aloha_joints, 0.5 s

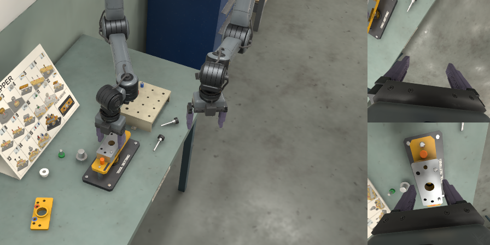R joints -2 -1 -5 91 56 -89 -22, 390 -274 120, 0 0 -100, 49 87 0, 68. L joints 20 -8 -27 90 6 -111 22, 490 29 293, 0 0 -100, 0 100 0, 94. Torso joints 711. Base. Camera 1592 -303 1461, -68 16 -72, 14 99 8
[0.348, -0.136, -0.467, 1.571, 0.108, -1.943, 0.383, 1.00, -0.036, -0.013, -0.089, 1.596, 0.973, -1.550, -0.377, 0.72, 0.711, 0.000, 0.000, 0.000]

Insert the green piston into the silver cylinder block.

[0.348, -0.136, -0.467, 1.571, 0.108, -1.943, 0.383, 1.00, -0.107, 0.007, 0.178, 1.715, 0.615, -1.615, -0.901, 0.30, 0.711, 0.000, 0.000, 0.000]
